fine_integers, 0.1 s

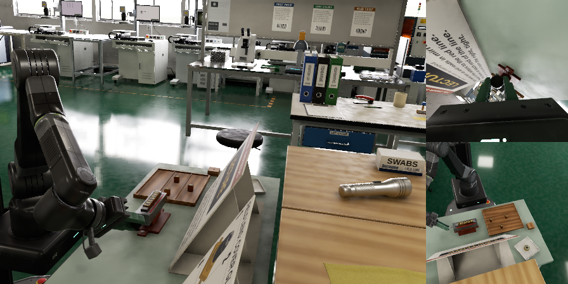R 497 -210 60, 45 75 -49, -74 1 -67, 25. Camera 833 -1041 577, -17 93 -32, 98 19 6
49699,-21012,5954,-16978,12088,891,2550

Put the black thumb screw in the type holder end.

49723,-20690,6007,-16981,12093,888,1719
